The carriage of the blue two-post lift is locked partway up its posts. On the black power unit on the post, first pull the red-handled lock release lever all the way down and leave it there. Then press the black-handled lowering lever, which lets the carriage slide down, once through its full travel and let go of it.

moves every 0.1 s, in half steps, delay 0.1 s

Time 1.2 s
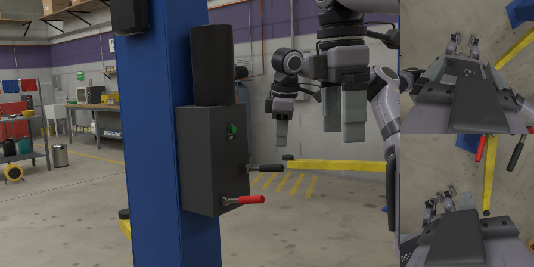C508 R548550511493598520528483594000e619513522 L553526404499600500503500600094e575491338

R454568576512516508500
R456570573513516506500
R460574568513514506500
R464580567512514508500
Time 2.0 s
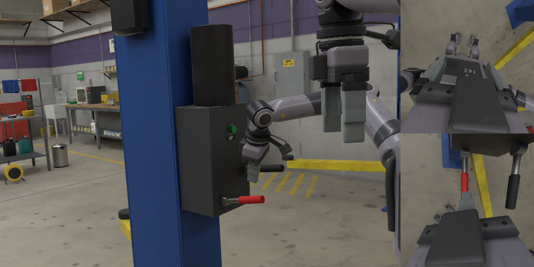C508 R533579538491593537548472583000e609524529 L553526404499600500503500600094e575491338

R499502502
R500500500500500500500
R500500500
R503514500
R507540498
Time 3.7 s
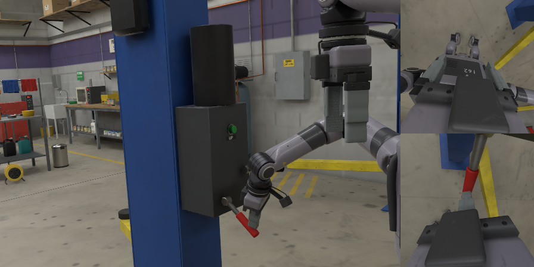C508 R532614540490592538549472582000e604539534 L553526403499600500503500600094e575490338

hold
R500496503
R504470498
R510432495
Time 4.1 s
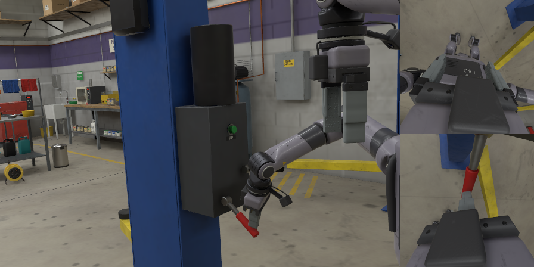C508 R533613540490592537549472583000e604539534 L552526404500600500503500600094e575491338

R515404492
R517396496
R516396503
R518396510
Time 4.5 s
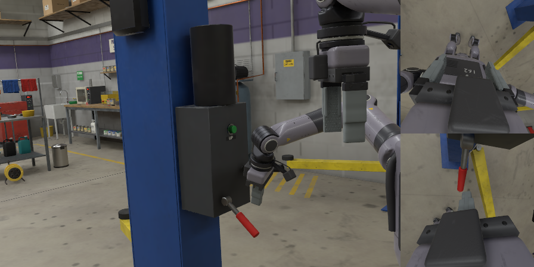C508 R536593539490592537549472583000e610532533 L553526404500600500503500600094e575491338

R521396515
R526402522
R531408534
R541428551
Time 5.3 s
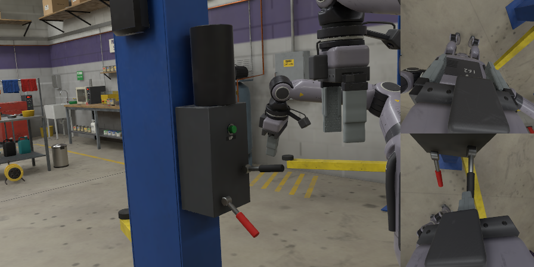C508 R551563555490593536549473583000e626525528 L553526404500600500503500600094e575491338

R509508511
R502502501
hold
hold
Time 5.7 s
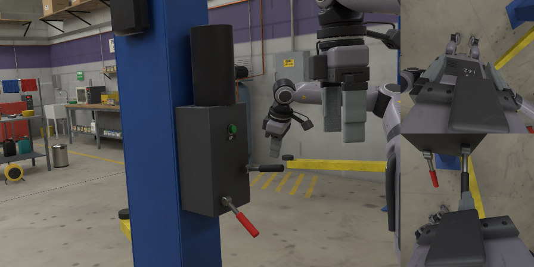C508 R553565558490592537549472583000e629526528 L553526404500600500503500600094e575491338

R501516498
R505538497
R507556495
R507562495
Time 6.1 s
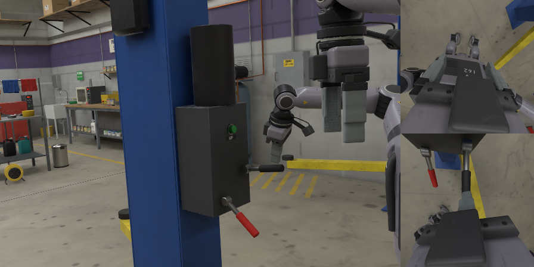C508 R554570557490592537549472583000e630527528 L553526404500600500503500600094e575491338

R504578495
R500588500
R495582503
R491572508
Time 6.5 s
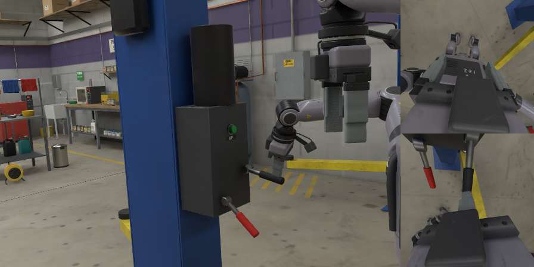C508 R554583557489592539550471582000e631529529 L553526403499600500503500600094e575490338

R491558508
R498506506500500500510
R498510506500500500505
hold
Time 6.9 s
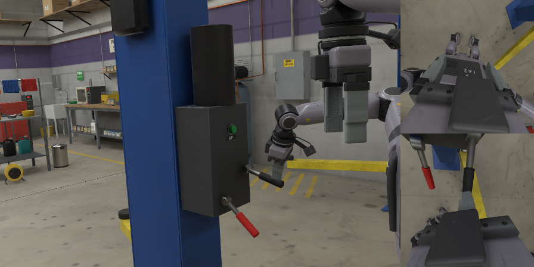C508 R555582557490591540550470581000e631529529 L553526403499600500503500600094e575491338

hold
hold
hold
R495526506
R495524506
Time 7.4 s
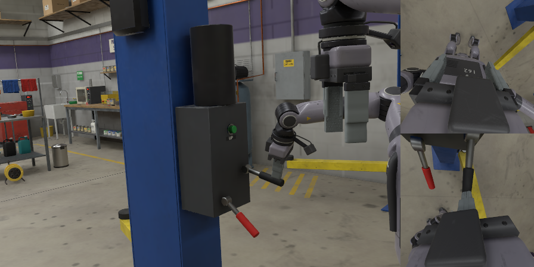C508 R555581557490591540550470581000e631528529 L553526403499600500503500600094e575491338

R496522505
R496520505
hold
R496522505
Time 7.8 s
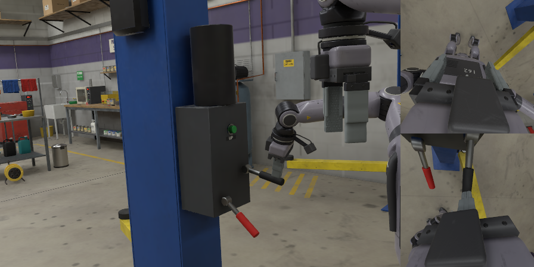C508 R555581557490591540550470581000e631528528 L553526403499600500503500600094e575491338

R496522505
R496520505
R496520505
hold
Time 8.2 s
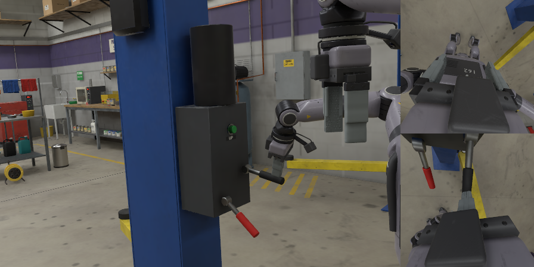C508 R555580557490591540550470581000e631528528 L553526403499600500503500600094e575491338

R496524505
hold
R496510505
R496490505497500500508
R496468505
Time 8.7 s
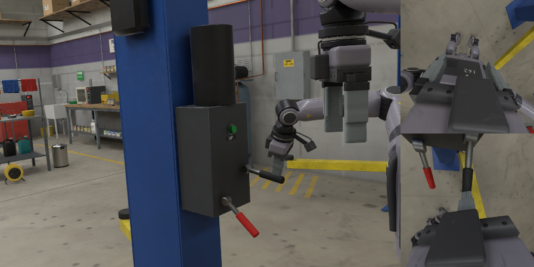C508 R555578557490591540550470581000e631528528 L553526403499600500503500600094e575491338

R496450505500500500540
R510448485502500501540
R529450454503498505540
R547450435508500506540
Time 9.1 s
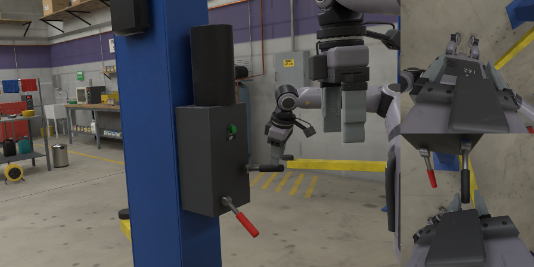C508 R556566555489591540550470581054e635524525 L552526404500600500503500600094e575491338

R554468428508500506537
R554484428508500506500
R553492425506500505500e560508470
R549496434505500504500e544528488
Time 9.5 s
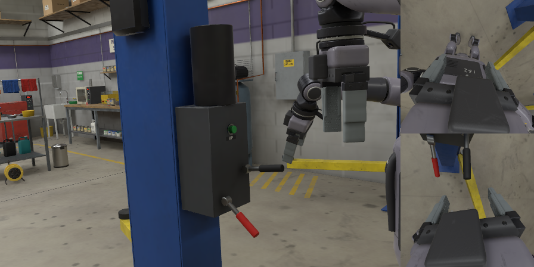C508 R568560539484587546552467579094e649523517 L553526404500600500503500600094e575491338

R537498450503500503500e531528495
R520500473502500501500 L499502502
hold
hold
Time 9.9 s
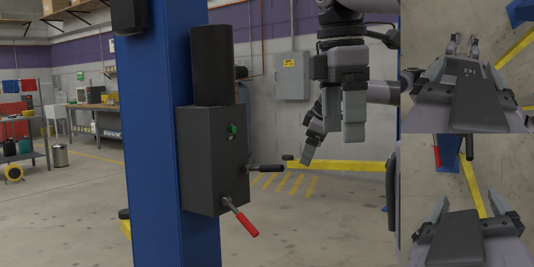C508 R575560530482586549552466578094e654527516 L553526404500600500503500600094e575491338

hold
R500502500
hold
hold
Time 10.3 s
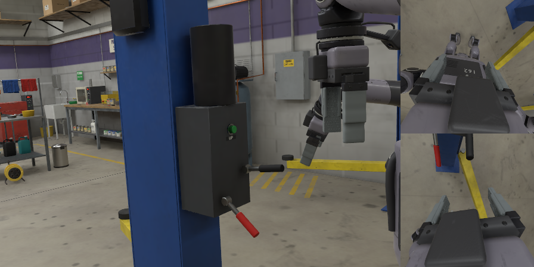C508 R575560530483586548552466578094e654527516 L553526404500600500503500600094e575491338

hold
hold
hold
hold
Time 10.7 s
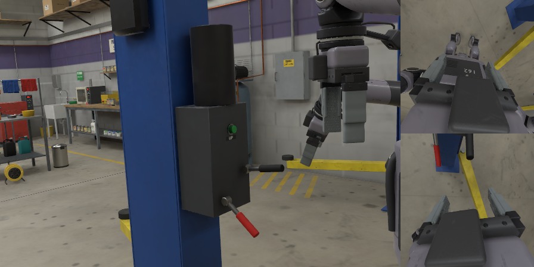C508 R575560530483586548552466578094e654527516 L553526404500600500503500600094e575491338

hold
hold
hold
hold
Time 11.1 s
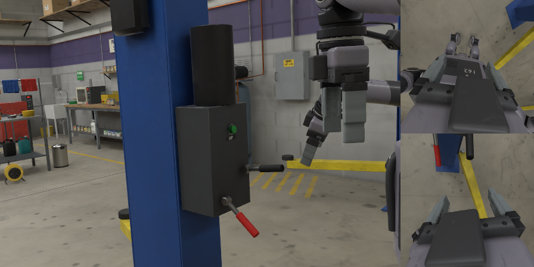C508 R575560530483586548552466578094e654527516 L553526404500600500503500600094e575491338

done
